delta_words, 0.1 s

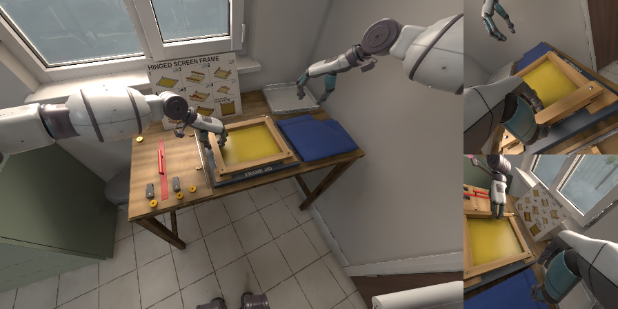R 314 416 590, 0 100 -1, -82 1 57, 50, tips 22 23 153, 30 93 155, 6 93 154. L -76 581 481, 1 100 0, -95 1 -31, 24, tips 21 -36 153, 30 -80 154, 6 -81 154. Base. Head -8 54. Camera 640, 0 80 59, 100 0 0

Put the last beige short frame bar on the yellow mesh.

R right 0 open 1i500500500m500501500 L down 3 away 1 close 15t503471490i499519494m500510496 B500500500 E500500
